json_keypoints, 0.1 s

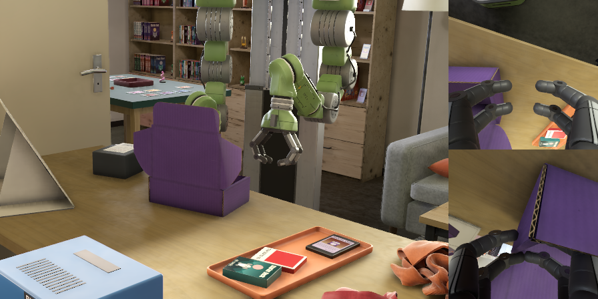R 531 -145 818, 74 -8 -67, -12 96 -24, 12, tips 19 -13 132, 18 15 126, -18 8 133, -18 -5 132. L 468 147 871, 20 -2 -98, 10 99 0, 31, tips 19 24 131, 18 -23 130, -18 -23 131, -18 23 131. Base. Camera 1928 592 1283, -90 -36 -24, -38 92 2
{"right": {"points": [442.8, -135.5, 899.2, 533.1, -160.3, 822.3, 529.3, -129.2, 814.6], "thumb": [18.8, -13.1, 131.7], "index": [18.4, 15.2, 126.3], "middle": [-18.4, 8.1, 133.2], "ring": [-18.4, -5.5, 132.0]}, "left": {"points": [444.2, 149.9, 988.3, 471.0, 172.5, 870.8, 465.8, 122.1, 870.8], "thumb": [18.9, 23.6, 131.2], "index": [18.4, -23.1, 130.5], "middle": [-18.4, -22.7, 130.5], "ring": [-18.4, 23.1, 130.8]}, "base": [0.0, 0.0, 0.000]}

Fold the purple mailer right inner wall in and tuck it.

{"right": {"points": [445.5, -137.3, 908.3, 533.5, -168.6, 829.7, 530.4, -125.1, 821.4], "thumb": [18.8, -21.1, 130.6], "index": [18.4, 25.2, 128.3], "middle": [-18.4, 18.1, 131.2], "ring": [-18.4, -17.5, 131.0]}, "left": {"points": [444.0, 149.8, 988.2, 470.8, 172.4, 870.6, 465.6, 122.0, 870.7], "thumb": [18.9, 23.8, 131.1], "index": [18.4, -23.7, 130.4], "middle": [-18.4, -22.9, 130.7], "ring": [-18.4, 22.8, 130.7]}}
